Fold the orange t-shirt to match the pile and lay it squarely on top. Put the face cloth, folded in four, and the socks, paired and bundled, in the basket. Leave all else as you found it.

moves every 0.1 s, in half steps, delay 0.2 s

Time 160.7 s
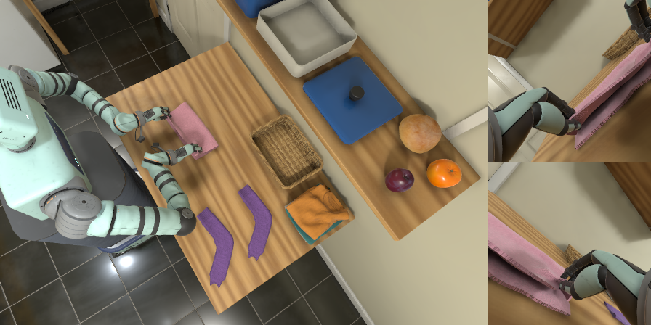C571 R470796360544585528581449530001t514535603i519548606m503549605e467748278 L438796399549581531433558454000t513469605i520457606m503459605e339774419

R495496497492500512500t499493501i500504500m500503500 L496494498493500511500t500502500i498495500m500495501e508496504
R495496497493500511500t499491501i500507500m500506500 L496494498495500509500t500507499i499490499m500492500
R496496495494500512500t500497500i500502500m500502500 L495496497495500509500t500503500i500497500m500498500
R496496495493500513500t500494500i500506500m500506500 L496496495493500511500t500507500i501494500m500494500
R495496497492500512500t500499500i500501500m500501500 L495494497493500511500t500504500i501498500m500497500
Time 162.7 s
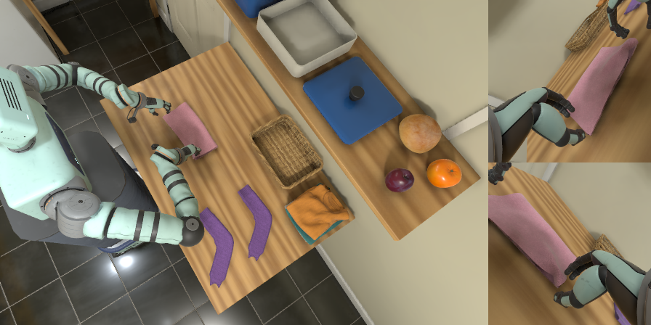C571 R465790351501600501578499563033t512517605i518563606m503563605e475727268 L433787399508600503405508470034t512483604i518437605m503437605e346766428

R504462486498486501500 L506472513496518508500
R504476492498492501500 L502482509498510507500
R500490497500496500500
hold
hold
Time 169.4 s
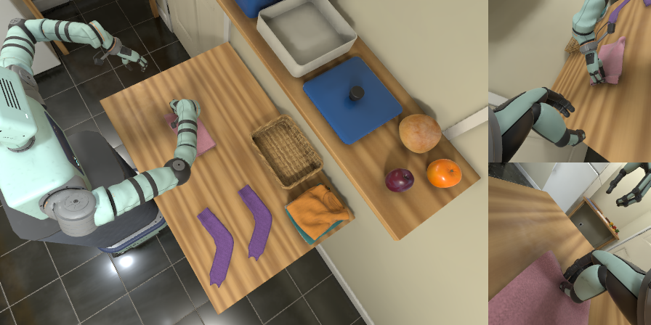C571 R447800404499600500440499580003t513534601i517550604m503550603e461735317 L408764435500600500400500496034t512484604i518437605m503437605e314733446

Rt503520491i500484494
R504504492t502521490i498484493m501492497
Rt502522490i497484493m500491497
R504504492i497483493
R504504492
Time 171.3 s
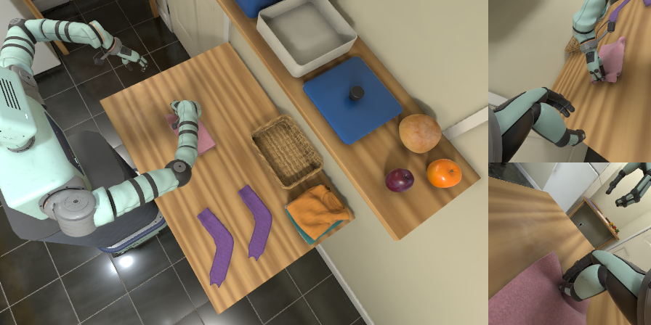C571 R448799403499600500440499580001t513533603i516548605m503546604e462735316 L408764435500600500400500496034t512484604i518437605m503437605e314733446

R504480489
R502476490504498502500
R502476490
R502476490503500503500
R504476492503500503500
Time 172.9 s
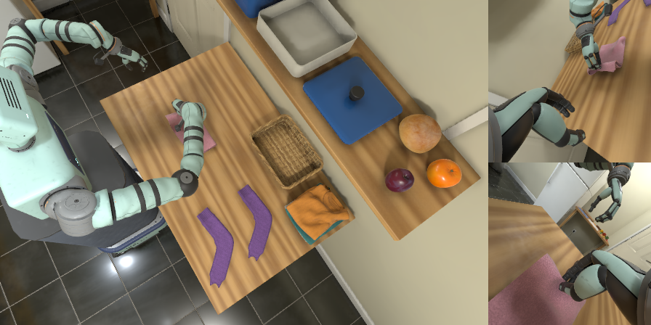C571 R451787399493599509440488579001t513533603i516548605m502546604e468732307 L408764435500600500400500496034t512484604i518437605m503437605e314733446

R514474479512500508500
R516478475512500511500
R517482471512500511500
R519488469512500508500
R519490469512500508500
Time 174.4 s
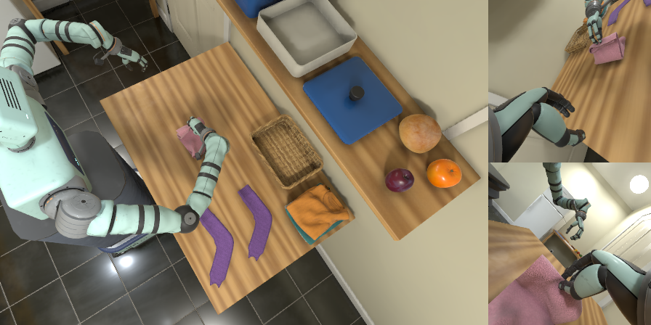C571 R467778378470587539447451570000t515534603i518548606m502544605e469743280 L409764435500600500400500496034t512484604i518437605m503437605e314733446

R515520477509500505500e480536498
R512524477509500505500e474544503
R512526480508500507500e475540507
R511528481508500507500e476534512
R509528485507500505500i497478489e477530513
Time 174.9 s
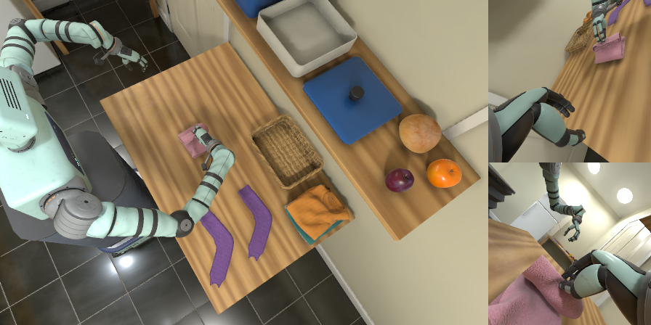C571 R471784372465582546451442565000t515535603i519549606m503544605e464751277 L409764435500600500400500496034t512484604i518437605m503437605e314733446

R506528488505500503500e478526518
R504532492505500503500e479526522
R501526494505500503500e484520521
Re492510512
hold
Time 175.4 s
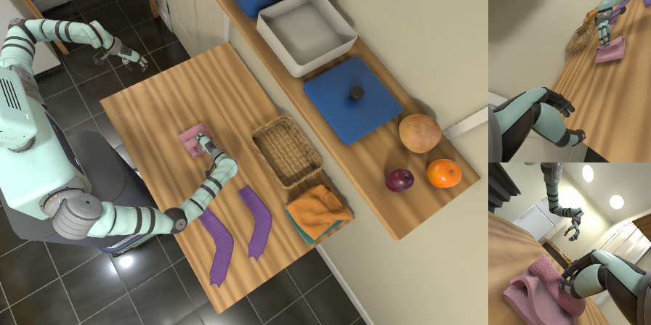C571 R473793370461577551454436561000t515535603i519548606m503544605e458760281 L409764435500600500400500496034t512484604i518437605m503437605e314733446

hold
hold
R505494493492500493500
R508492488487500487500i497479490
R507492489488500489500t500519492i497483493m501494497
R502494493488500492500t499506498i498493497m501500499
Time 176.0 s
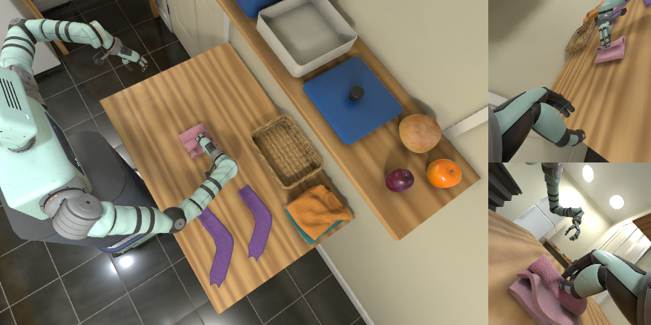C571 R474794369462578549453438562000t515535603i519548606m503544605e457760281 L409764435500600500400500496034t512484604i518437605m503437605e314733446

R502494493488500492500t499494501i501502499m500506500
R502494493491500492500t499495500i502499499m500504500
R502496493491500492500t499490500i501505499m500509500
R502494493489500493500t499494501i501502500m500503501
R502494493489500493500t500492500i500507500m500507500
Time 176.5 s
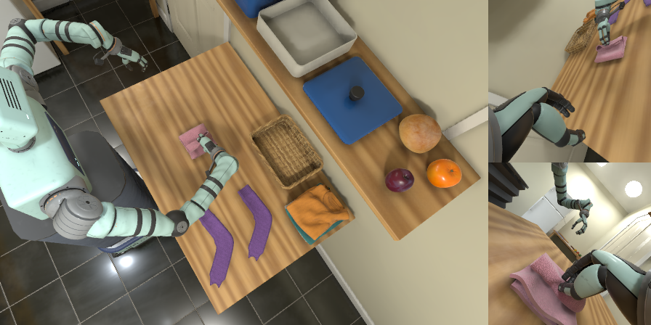C571 R476793367470586540447450569005t513531604i517549605m503549605e460757278 L409764435500600500400500496034t512484604i518437605m503437605e314733446

R504494492488500492500t500497500i500503500m500503500
R504496492490500490500t500495500i500507500m500506500
R504496492491500492500t500498500i500503500m500502500
R505496491488500492500t500496500i500505500m500504500
R506496488487500490500t500497500m500503500
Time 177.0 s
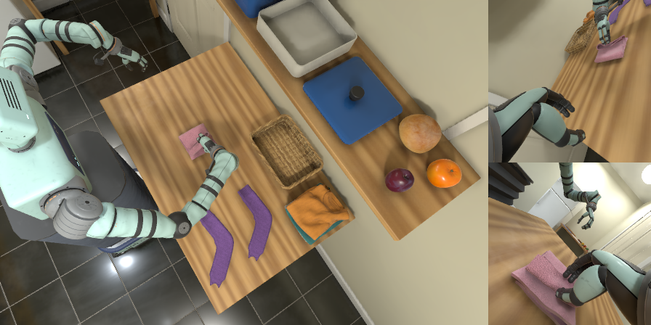C571 R477793365477592531444461573021t513522604i518556605m503556605e462754276 L409764435500600500400500496034t512484604i518437605m503437605e314733446

R509496485486500488500
R511496481483500488500t500498500
R511496478483500488500m500501500
R514496479482500487500
R511498481482500487500
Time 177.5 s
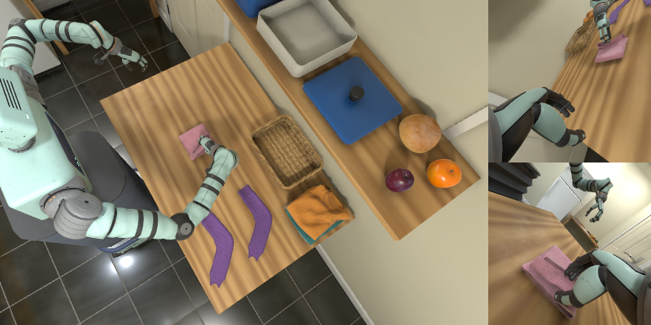C571 R480793362486597518441477578030t512518604i518561605m503561605e465750275 L409764435500600500400500496034t512484604i518437605m503437605e314733446

R509498482484500487500t500499500i500501500m500501500
R507492487486500488500
R504488489488500492500t500498500i500502500m500502500
R501480492
R498472491
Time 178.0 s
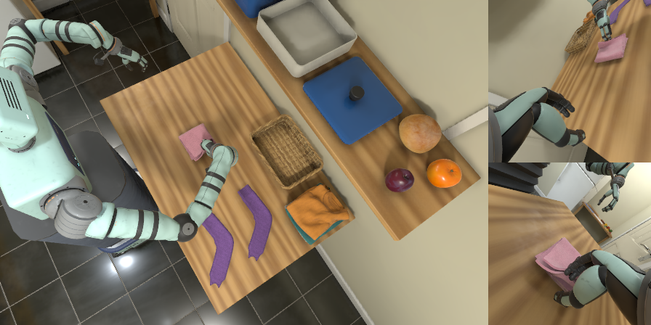C571 R483793357498600502440497580032t512517604i518561605m503562605e468745273 L409764435500600500400500496034t512484604i518437605m503437605e314733446

R497468493i500501500
R496468495t500499500i500501500m500501500
R496468495
R496470495
R497480497
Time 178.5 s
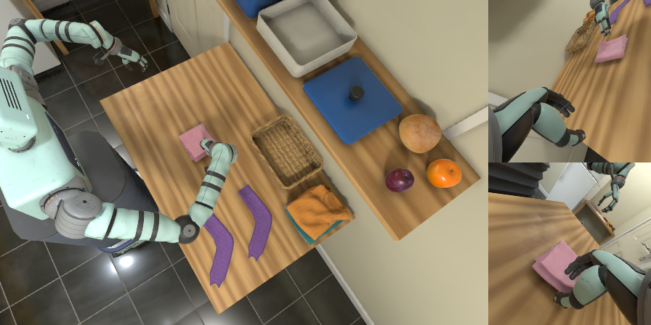C571 R483786355500600500440500580035t512516604i518563605m503563605e470741271 L409764435500600500400500496034t512484604i518437605m503437605e314733446

hold
hold
hold
R479498522501502492500t501498500i500502500m500502500
R461500547503504485500t501497500i500503500
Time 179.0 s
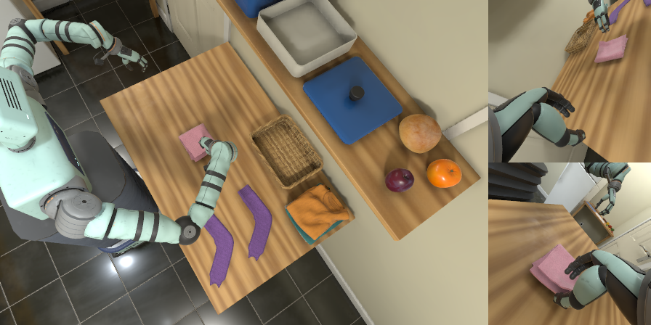C571 R483782355500600500440500580036t512515604i518564605m503564605e471739271 L409764435500600500400500496034t512484604i518437605m503437605e314733446

R456500554505506483500t500496500i500504500m500503500
R454502555506506482500i500502500
R455504552506506479500t500496500i500504500m500504500
R456508551506506479500t500498500i500502500m500502500
R456512551506506479500t500496500i500504500m500504500
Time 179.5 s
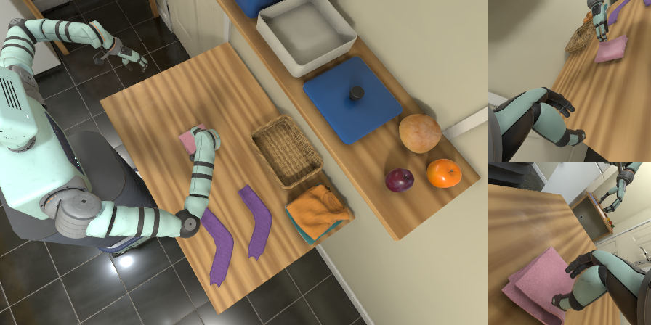C571 R473783368514599503444506582043t513511604i518567605m503567605e470741276 L408764435500600500400500496034t512484604i518437605m503437605e314733446

R458518549506506482500t500498500i500502500m500502500
R462528546506506485500t500496500i500503500m500503500
R468534536506506485500m500502500
R479522519t500498500
R493506503
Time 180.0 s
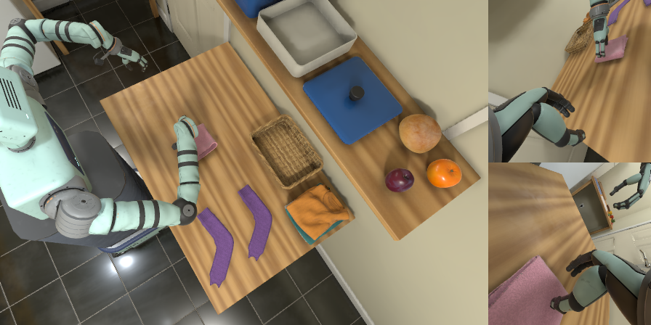C571 R462790383533594506451511586053t513506604i518572605m503572605e466748288 L408764435500600500400500496034t512484604i518437605m503437605e314733446

hold
hold
hold
hold
R499506498
R498520501
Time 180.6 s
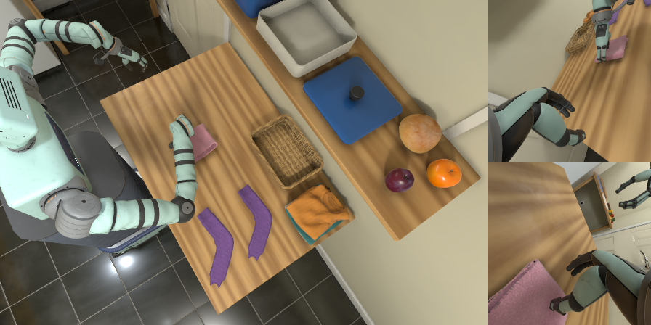C571 R461792383534594507451511587054t512506604i518572605m503572605e465749289 L409764435500600500400500496034t512484604i518437605m503437605e314733446

R498528501
R499528498
R500518497
R500504497
R499500498
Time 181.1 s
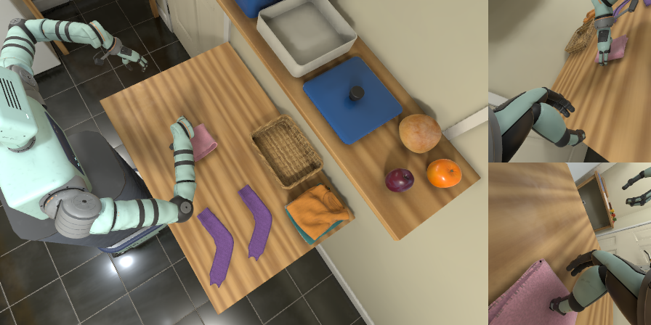C571 R461797384533594507451511587054t512506604i518572605m503572605e463752289 L408764435500600500400500496034t512484604i518437605m503437605e314733446

R500500497
R500502497
hold
hold
hold
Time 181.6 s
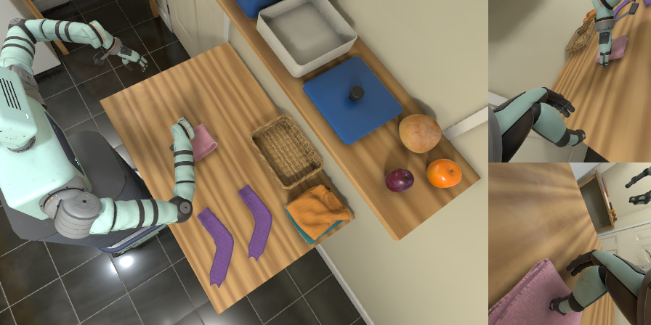C571 R461799384534594507451511587054t512506604i518573605m503572605e463753289 L408764435500600500400500496034t512484604i518437605m503437605e314733446

R502498496t500503500i500498500m500499500
R503498495t501510500i499493500m500497500
R502498493t500505500i500495500m500495500
R502498493t500509500i500494500
R502498493t500501500i500498500m500498500
R502498493t501502500m500499500
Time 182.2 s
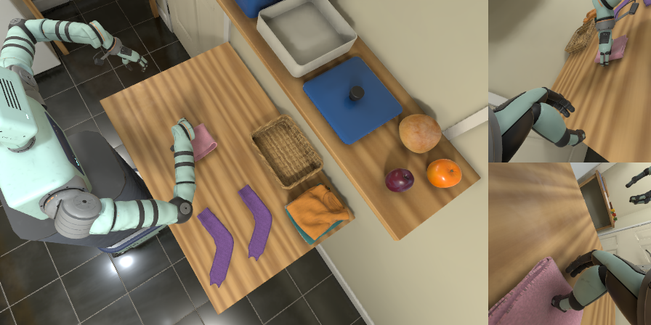C571 R462799383534594507451511587045t512511604i518567605m503569605e463753288 L408764435500600500400500496034t512484604i518437605m503437605e314733446

R502498493t501509498i500494499m500496499
R502498493t500501500i500498500m500498500
R502498493t500504500i500496500m500495500
R502498493i500497501m500496501
R504498492t501503500i500496500m500495500
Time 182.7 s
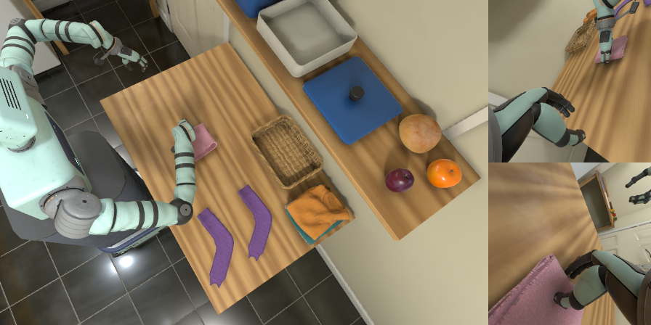C571 R463799382534594507451511587034t512517604i518562605m503565605e463752287 L408764435500600500400500496034t512484604i518437605m503437605e314733446

R504498492t501503500i500496500m500495500
R502498493t500503501i500495500m500494500
R502500493i500495500m500495500
R504500492t500503501i500495500m500495500
R504500492t500504500i500495500m500494500
